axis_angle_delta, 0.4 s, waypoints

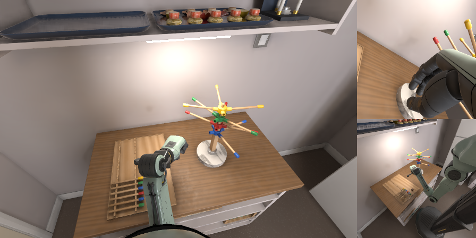R 535 -97 195, 16 -33 -93, 85 -44 30, 14, tips 20 40 149, 31 74 150, 8 73 150, -13 49 80. Base. Head -11 43. Camera 111 -16 821, 72 -14 -68, -19 -98 0

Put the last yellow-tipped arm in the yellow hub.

position: 0.9 13.1 -5.9; rotation: 0.48 0.56 0.67 20.3; gripper: 1.4; thumb: 0.0 -0.1 0.0; index: 0.0 -0.2 0.0; middle: 0.0 -0.1 0.0; ring: 0.0 0.0 0.0
